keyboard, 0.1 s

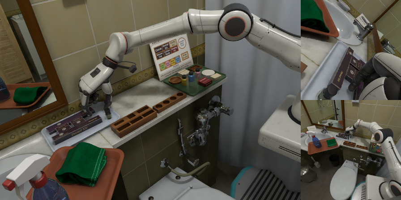R -284 548 793, -15 99 3, -82 -11 -56, 30, tips 21 30 177, 21 102 178, 9 62 106, -14 57 94, -30 55 84. Base. Camera 577, -6 55 83, 99 12 0

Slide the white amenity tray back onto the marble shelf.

> d3 w2
